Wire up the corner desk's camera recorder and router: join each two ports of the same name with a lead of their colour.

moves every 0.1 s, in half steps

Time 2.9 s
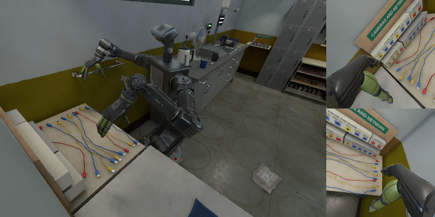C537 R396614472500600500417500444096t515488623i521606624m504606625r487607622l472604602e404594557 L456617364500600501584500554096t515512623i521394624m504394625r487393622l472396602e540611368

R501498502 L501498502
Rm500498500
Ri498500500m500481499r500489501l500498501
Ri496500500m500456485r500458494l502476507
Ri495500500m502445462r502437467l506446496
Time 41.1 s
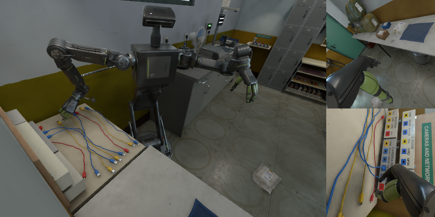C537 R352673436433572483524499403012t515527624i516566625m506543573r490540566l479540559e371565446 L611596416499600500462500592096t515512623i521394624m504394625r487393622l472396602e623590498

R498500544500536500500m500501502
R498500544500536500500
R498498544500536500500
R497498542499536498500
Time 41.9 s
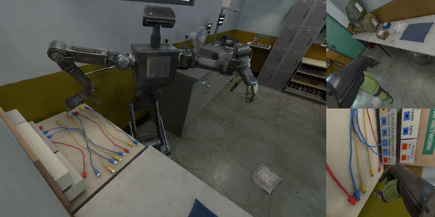C537 R350673457435573520469499405013t515527624i516566625m506544574r490540566l479540559e370568446 L611596416499600500462500592096t515512623i521394624m504394625r487393622l472396602e623590498

R496508538502536499500
R497522526501534498500
R497534513499530498500
R498534507500524500500
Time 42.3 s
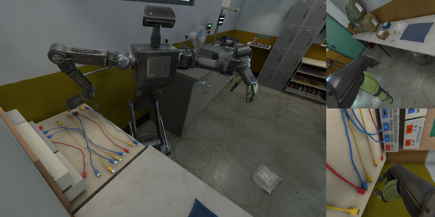C537 R349678463443573537446500416013t515527624i516566625m506544574r490540566l479540559e370572445 L611596416499600500462500592096t515512623i521394624m504394625r487393622l472396602e623590498

R498526501500518500500
R501514498
hold
hold
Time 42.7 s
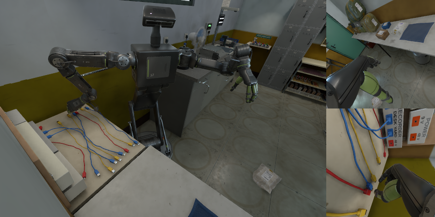C537 R349682463446573541439500420013t515527624i516566625m506544574r490540566l479540559e370576444 L611596416499600500462499592096t515512623i521394624m504394625r487393622l472396602e623590498

hold
R513506494500502500500
R523516487
R525524485500502500500
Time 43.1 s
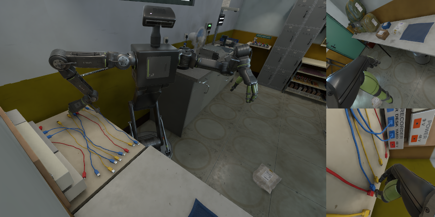C537 R353685461446573542439500421013t515527624i516566625m506544574r490540566l479540559e370578444 L611596416499600500462500592096t515512623i521394624m504394625r487393622l472396602e623590498

R519526486
R510522493
R502518501
R494512510
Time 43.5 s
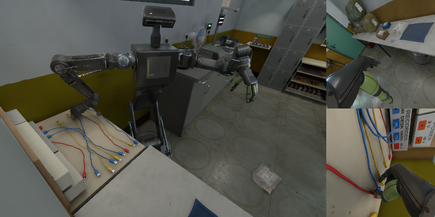C537 R355690460447573542438500421013t515527624i516566625m506544574r490540566l479540559e370584442 L611596416499600500462499592096t515512623i521394624m504394625r487393622l472396602e623590498

R488504516
R484500517
R483498515
R485500513
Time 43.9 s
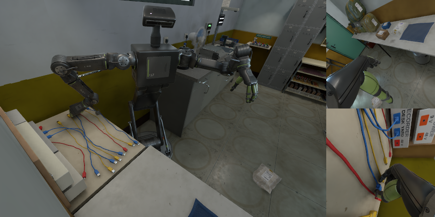C537 R351690464447573542438500421013t515527624i516566625m506544574r490540566l479540559e370585441 L611596416499600500462499592096t515512623i521394624m504394625r487393622l472396602e623590498

R487502512
R492502508
Rt501501500i500501500
Rt501505499i500497500m500500499r500500499
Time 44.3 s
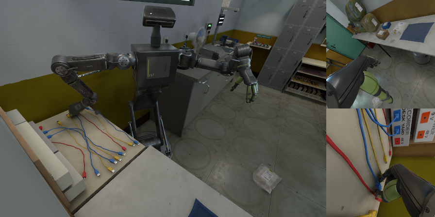C537 R350690465447573542438500421012t514528624i516566625m506544574r490540566l479540559e370585441 L611596416499600500462499592096t515512623i521394624m504394625r487393622l472396602e623590498

Rt502510498i501493499m500500497r500500497l500500497
Rt502511498i501491498
Rt501507498m500500497r500500497l501500497
Rt500499500i499500500m500500497r500500497l501501498
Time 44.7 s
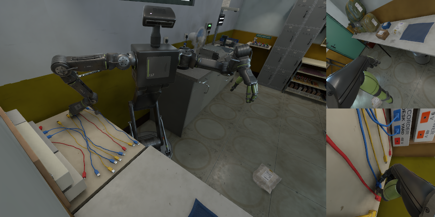C537 R349691465446573542438500421003t515535623i516562624m506544571r490540563l479540556e370585441 L611596416499600500462499592096t515512623i521394624m504394625r487393622l472396602e623590498

R500500500500502500500t500498501m500500497l500501498
R498498501500508500500t501509498i501491498r500501498l500500499
R496498501500512500500t503521492i504479492m500500498
R496498501500508500500t503522491m500500497r500501498l500501498
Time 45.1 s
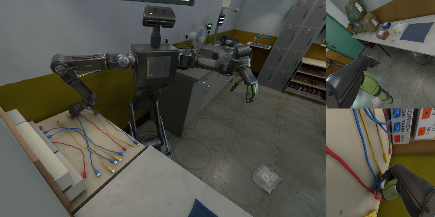C537 R349690465449573545434500425001t515536623i516560624m507544568r490541561l478540554e370584442 L611596416499600500462499592096t515512623i521394624m504394625r487393622l472396602e623590498

Rt502513496i502488496m500500497r500501497
Rt502513495i501487495m500500497l500501498
R500496500t502517493i502483493r500501498l500501498
R500480500500498500500t502511496i501490496m500501498r500501498
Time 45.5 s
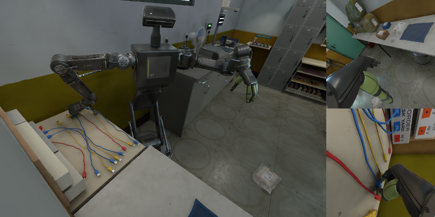C537 R349690465449573545434500425001t515536623i516561624m507544564r490542557l478542552e370584442 L611596416499600500462499592096t515512623i521394624m504394625r487393622l472396602e623590498

R501462502500492500500
R501458504501480502500r500501499
R504460505501470502500t501512496i502488496
R504462505500466500500
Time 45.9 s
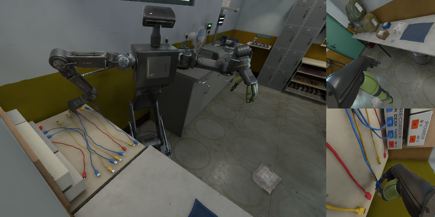C537 R349681465442573536447500415002t515536623i516561624m507545563r490543556l478542551e370577444 L611596416499600500462500592096t515512623i521394624m504394625r487393622l472396602e623590498

R503462503500464500500
R503464497500462500500
R507470488500462500500
R511480474500462500500
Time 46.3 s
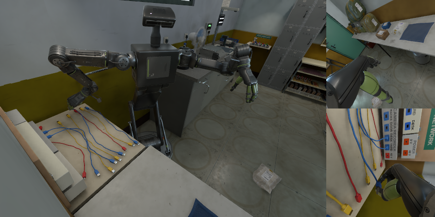C537 R350674462434573518474500404002t515536623i516561624m507545563r490543556l478542551e370573444 L611596416499600500462500592096t515512623i521394624m504394625r487393622l472396602e623590498

R516488460500462500500
R520496447500462500500
R522502438500462500500t502513496i502486496
R523504433500462500500t502512496i502488496
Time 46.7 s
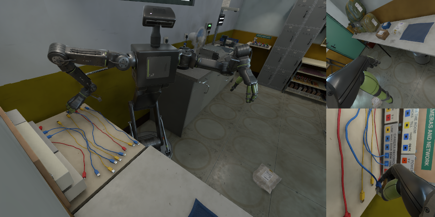C537 R354674449431573499503501400002t515536623i516561624m507545563r490543556l478542551e370571444 L611596416499600500462500592096t515512623i521394624m504394625r487393622l472396602e623590498

R525502433500462500500t502513496i502486496
R525502435499464498500t502517494i502483494
R523502435499464498500t503520492i503480492
R523502435500462500500t503524490i504477490
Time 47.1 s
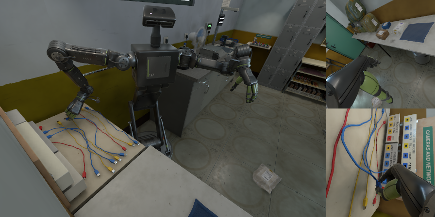C537 R360675434435573480530501405002t515536623i516561624m507545563r490543556l478542551e371567444 L611596416499600500462500592096t515512623i521394624m504394625r487393622l472396602e623590498

R523504435498462501500t504527488i505474488
R523504433498462501500t504529486i503471485
R523502433499462498500t507528486
R521502434499462498500t509525488i503474487
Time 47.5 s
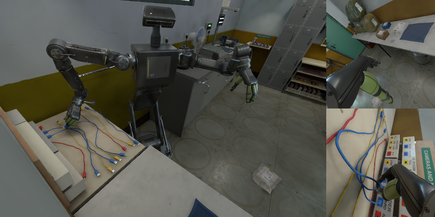C537 R365676418443573461557500417000t512537623i517560625m507545563r490543556l478542551e371565444 L611596416499600500462499592096t515512623i521394624m504394625r487393622l472396602e623590498

R519504434500464500500t509528486i504471485
R507510438500464500500
R492514442500466500500i505472486
R481518453500474500500
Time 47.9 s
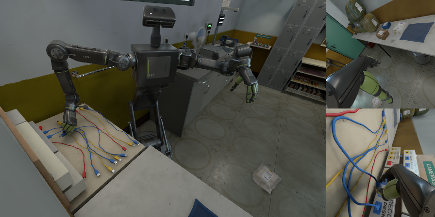C537 R366679404455573448576501435001t515537623i516560624m507545563r490543556l478542551e371566444 L611596416499600500462499592096t515512623i521394624m504394625r487393622l472396602e623590498

R478516467500484500500t506526488i504475488
R486508485500492500500t505518493i503482493m500501499r500501499l500500499
Rt504511496i501489496
hold
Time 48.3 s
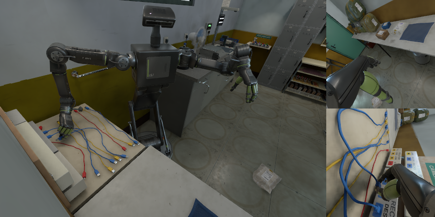C537 R363681401458573446579501439002t517536623i517561625m507546562r490544555l478542550e371569443 L611596416499600500462499592096t515512623i521394624m504394625r487393622l472396602e623590498

R502498501
hold
hold
hold
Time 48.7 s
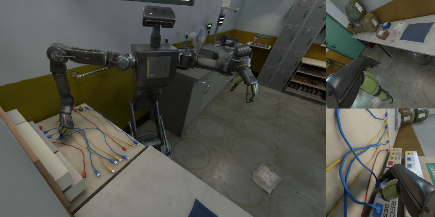C537 R364681400458573446579501439002t518536623i516561625m507546562r490544555l478542550e371569443 L611596416499600500462499592096t515512623i521394624m504394625r487393622l472396602e623590498

Rt500511496l501500501
hold
hold
hold
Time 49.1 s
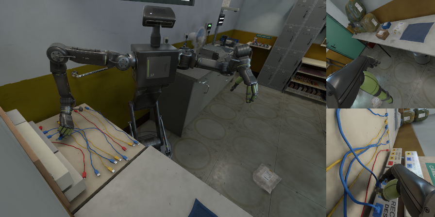C537 R364681400458573446579501439003t517536623i516561625m507546562r490544556l478542551e371569443 L611596416499600500462499592096t515512623i521394624m504394625r487393622l472396602e623590498

R501496502
hold
R500496500500498500500
R495496495501494502500
R491494490501492504500
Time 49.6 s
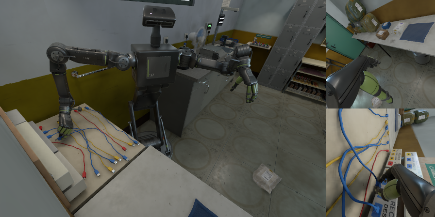C537 R363681399459573445581502441003t517536623i516561625m507546562r490544556l478542551e371569443 L611596416499600500462499592096t515512623i521394624m504394625r487393622l472396602e623590498

R490492486501490504500
R487492485501490504500
R487494485
R490496488
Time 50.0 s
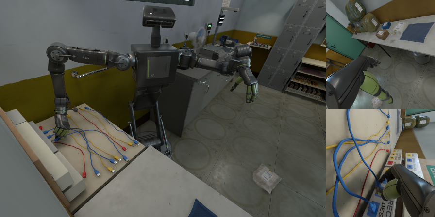C537 R360680396460572443584504446003t517536623i516561625m507546562r490544556l478542551e371568443 L611596416499600500462499592096t515512623i521394624m504394625r487393622l472396602e623590498

Rt500511496i502488496
hold
hold
hold
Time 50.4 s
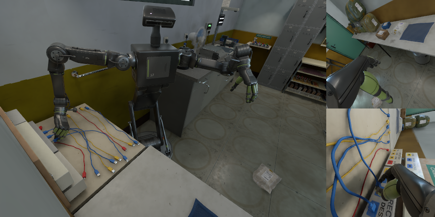C537 R360680395460572443584504446003t516536623i516561625m507546562r490544556l478542551e371569443 L611596416499600500462499592096t515512623i521394624m504394625r487393622l472396602e623590498

hold
R503498503
hold
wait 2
R498498499
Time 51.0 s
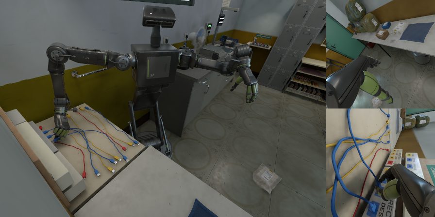C537 R360680396460572443584504446003t516536623i516561625m507546562r490544556l478542551e371569443 L611596416499600500462499592096t515512623i521394624m504394625r487393622l472396602e623590498

R495498495
R495498495
R495498495
R493498496
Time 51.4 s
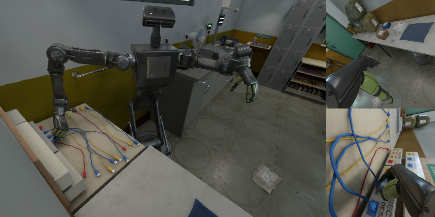C537 R359680394460572443584504446003t516536623i516561625m507546562r490544556l478542551e371569443 L611596416499600500462499592096t515512623i521394624m504394625r487393622l472396602e623590498

R493498496
Rt500511497
Rt500515495i502484494
Rt500518493i503481492
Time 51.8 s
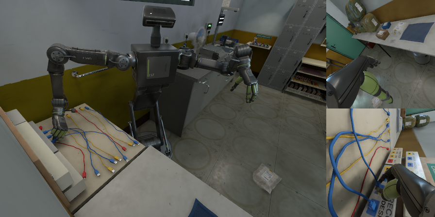C537 R358680394460572443584504446003t516536623i516561624m507546562r490544556l478542551e371570442 L611596416499600500462500592096t515512623i521394624m504394625r487393622l472396602e623590498

Rt501522491i504478490
Rt502526488i505474488
Rt502529486i502472486
R502498501502498499500
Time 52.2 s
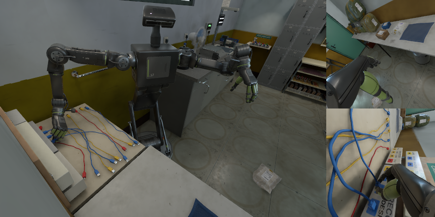C537 R358680394460572443584503446002t516536623i517560624m507546562r490544556l478542551e371570442 L611596416499600500462499592096t515512623i521394624m504394625r487393622l472396602e623590498

R497496497
R494496493
R492496494
R492498494
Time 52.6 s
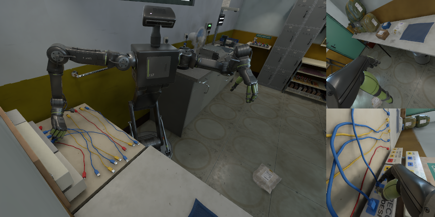C537 R357680393461573444584504446001t516536623i517560624m507546562r490544556l478542551e371570442 L611596416499600500462500592096t515512623i521394624m504394625r487393622l472396602e623590498

hold
hold
R496498495499502504500t503529486i505471486
R496500493500502506500
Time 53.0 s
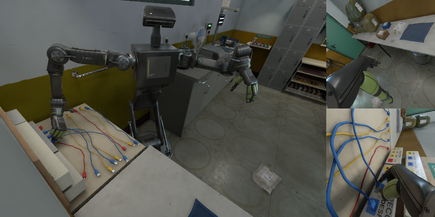C537 R357680393460573444584504446001t516537623i516560624m507546562r490544556l478542551e371570442 L611596416499600500462500592096t515512623i521394624m504394625r487393622l472396602e623590498

R491498490503494510500
R486498487508484514500
R484498486511482516500
R481498483508484514500
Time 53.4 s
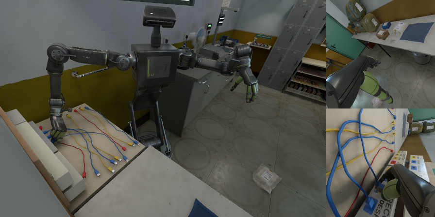C537 R357680393460573444588514455001t518537623i516560624m507546562r490544556l478542551e371568442 L612596416499600500462500592096t515512623i521394624m504394625r487393622l472396602e623590498

R479498483508486512500
R480500487507490510500t498528486i506469485
R484500488
R486502487t499527486i506469485
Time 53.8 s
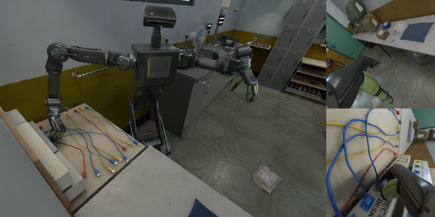C537 R356680391460573444590521463000t520539622i516562625m507546562r490544556l478542551e372567442 L612596416499600500462500592096t515512623i521394624m504394625r487393622l472396602e623590498

R489504491492510494500
R492502494486522485500
R495502497485526483500
R496502499487524483500
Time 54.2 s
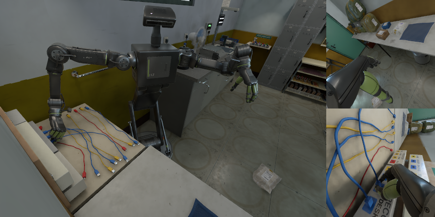C537 R356680392460572444587510451001t518538622i516562625m507546562r490544556l478542551e371569442 L611596416499600500462500592096t515512623i521394624m504394625r487393622l472396602e623590498

R496500499491516490500t502528486
R495500497495508497500
hold
hold
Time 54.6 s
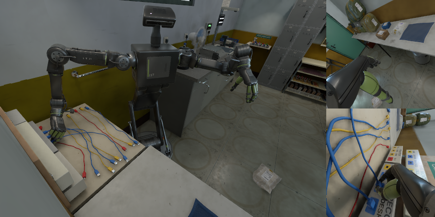C537 R356680392459572444583504445001t517538622i516561625m507546562r490544556l478542551e371570442 L611596416499600500462500592096t515512623i521394624m504394625r487393622l472396602e623590498

R498498499t502515494i502484494
R499498502t500501500i500499500
R499498502t500498500i500502500
R501496504t500497500i500503500
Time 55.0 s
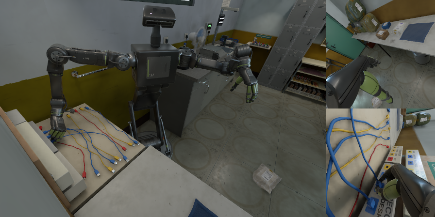C537 R356680392459572444583504444004t517536623i516564625m507546562r490544556l478542551e371570442 L611596416499600500462499592096t515512623i521394624m504394625r487393622l472396602e623590498

R511488516
R524476533
R534468553500506500500
R536466569500512500500t500496500m500499503r500499502l500499501
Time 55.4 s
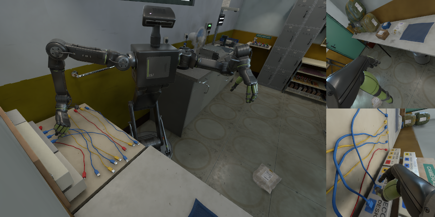C537 R361675401457572445581504442006t517534623i516565625m507546562r490544556l478542551e372564444 L611596416499600500462499592096t515512623i521394624m504394625r487393622l472396602e623590498

R519476576500524500500t499495501m500498507r500497504l501498505
R500490573499534498500t499495501m500498507r500499504l500499503
R490498567498536499500m500499507r500498506l500498505
R489500563498538501500t499498501i499501501m500500505l500499504
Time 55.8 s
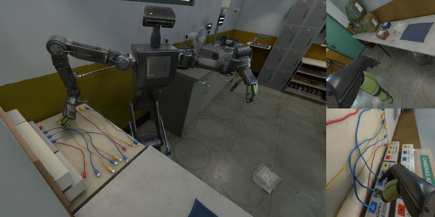C537 R361673416445572457565503424011t516529624i516566625m507543571r490541562l478540556e372561445 L611596416499600500462499592096t515512623i521394624m504394625r487393622l472396602e623590498

R487500566500538500500m499501503r500499505
R487498566499538498500m499500502r500500502
R489498565499538498500r500500502l501500501
R489498563500538500500
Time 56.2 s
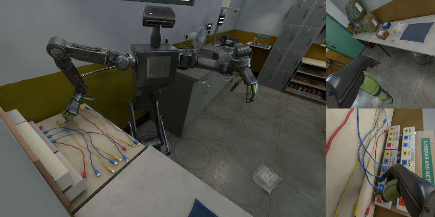C537 R358673431436572474540502408012t515528624i515567626m506543573r490540565l479539559e371563445 L611596416499600500462499592096t515512623i521394624m504394625r487393622l472396602e623590498

R487498564498538501500m500500501l500500501
R487498564498538501500l500500501
R487500566500538500500
R487500564500538500500
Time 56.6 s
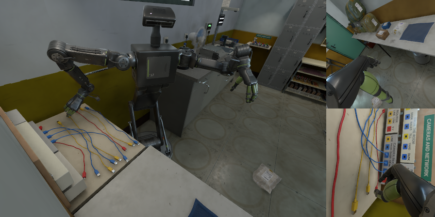C537 R354673446431572493512502401012t515528624i515567626m506543574r490540566l479539560e371568445 L611596416499600500462500592096t515512623i521394624m504394625r487393622l472396602e623590498

R487500564500538500500
R487498564500538500500
R487498564499538498500
R484498563498538501500
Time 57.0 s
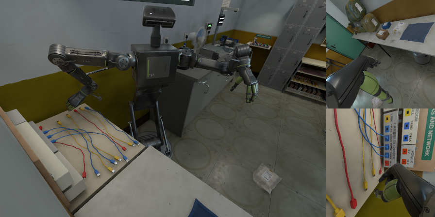C537 R351673461433573513483501402012t515528624i515567626m506543574r490540566l479539560e370572444 L611596416499600500462500592096t515512623i521394624m504394625r487393622l472396602e623590498

R484500563498538501500
R487506558500536500500
R489520543500536500500
R493534527500534500500
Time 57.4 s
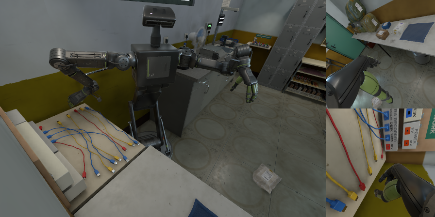C537 R348676473439573530456500410012t515528624i515567626m506543574r490540566l479539560e370577444 L611596416499600500462500592096t515512623i521394624m504394625r487393622l472396602e623590498

R497536511499528498500
R498528501499518498500
R502516499500510500500
R502504499
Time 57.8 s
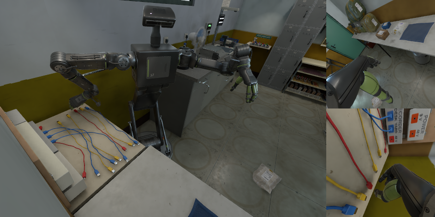C537 R348682474443573537445500416012t515528624i515567626m506543574r490540566l479539560e370581443 L611596416499600500462500592096t515512623i521394624m504394625r487393622l472396602e623590498

R500498500
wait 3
R500498500
R498498501
hold
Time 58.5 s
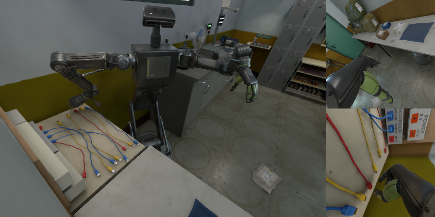C537 R348682473443573537446500416012t515528624i515567626m506543574r490540566l479539560e370581443 L611596416499600500462500592096t515512623i521394624m504394625r487393622l472396602e623590498

hold
hold
R497516505
R494532510500502500500
R496534507
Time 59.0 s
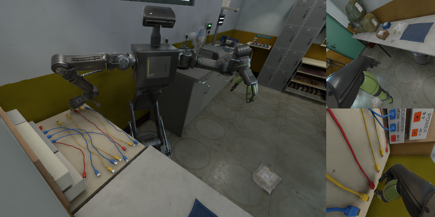C537 R347686474443573537445500416012t515528624i515567626m506543574r490540566l479539560e370585442 L611596416499600500462500592096t515512623i521394624m504394625r487393622l472396602e623590498

R499528504
R501524502
R500518500
hold
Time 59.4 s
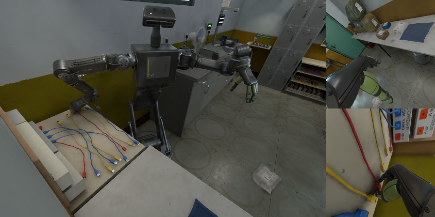C537 R347691475443573538445500417012t514528624i515567626m506543574r490540566l479539560e371591441 L611596416499600500462499592096t515512623i521394624m504394625r487393622l472396602e623590498

Rt501499500
Rt502499500
Ri501499499
Rt502504500i501493499
R502502501i501494500
R504498501i501495500
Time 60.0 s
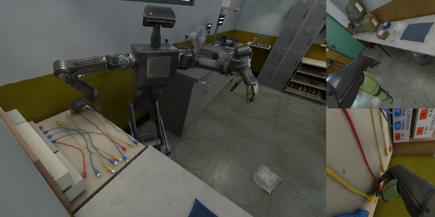C537 R347691475443573538445500417010t514529624i515565626m506543574r490540566l479539560e371591441 L611596416499600500462499592096t515512623i521394624m504394625r487393622l472396602e623590498

R502496501t501505500i501493500
R500498500500500500500i501493499
Rt500504500i501494500
R502496501t501506498i501492497
